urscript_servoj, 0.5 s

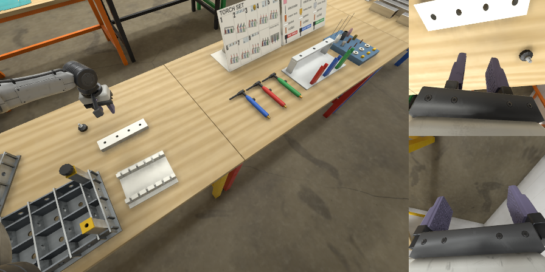R joints -32 128 14 101 119 -64 20, 480 -450 310, 0 0 -100, 0 -100 0, 94. L joints 94 73 -117 83 94 -68 -133, 481 569 134, 0 0 -100, -62 79 0, 36. Torso joints 373. Base. Head 23 60. Camera 221 26 705, 46 19 -87, 39 -92 0
servoj([-0.5593, 2.2283, 0.2503, 1.7712, 2.0818, -1.1102, 0.3469]) # right
rq_move(0) # right
servoj([1.6480, 1.2719, -2.0367, 1.4447, 1.6493, -1.1865, -2.3252]) # left
rq_move(158) # left
set_torso([0.373])
set_base([0.000, 0.000, 0.0000])
set_head([0.4012, 1.0511])

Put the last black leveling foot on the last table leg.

servoj([1.5290, 1.3434, -2.0020, 1.2043, 1.7401, -1.1334, -2.4320]) # left
set_base([0.000, 0.000, 0.0002])
